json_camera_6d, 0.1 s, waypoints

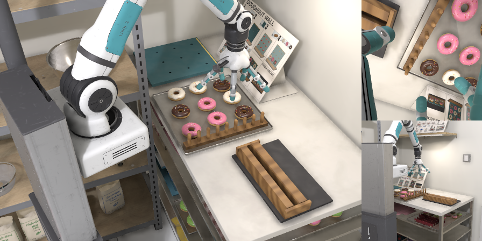R 178 -121 1487, 2 76 65, 9 -65 76, 106, tips 0 -65 147, 113 -37 129, 35 47 147, -35 47 147, -113 -37 129. Base. Camera 1146, -3 -75 -66
{"arm": {"position": [0.178, -0.121, 1.487], "rotation": [-0.996, -0.045, 0.077, 0.088, -0.647, 0.758], "gripper": 0.106, "thumb": [0.000, -0.065, 0.147], "index": [0.113, -0.037, 0.129], "middle": [0.035, 0.047, 0.147], "ring": [-0.035, 0.047, 0.147], "little": [-0.113, -0.037, 0.129]}, "base": [0.000, 0.000, 0.000]}

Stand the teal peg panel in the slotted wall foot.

{"arm": {"position": [0.175, -0.148, 1.514], "rotation": [-0.948, -0.199, 0.250, 0.319, -0.618, 0.719], "gripper": 0.081, "thumb": [0.000, -0.055, 0.146], "index": [0.113, -0.037, 0.129], "middle": [0.026, 0.036, 0.146], "ring": [-0.026, 0.036, 0.146], "little": [-0.113, -0.037, 0.129]}, "base": [0.000, 0.000, 0.000]}
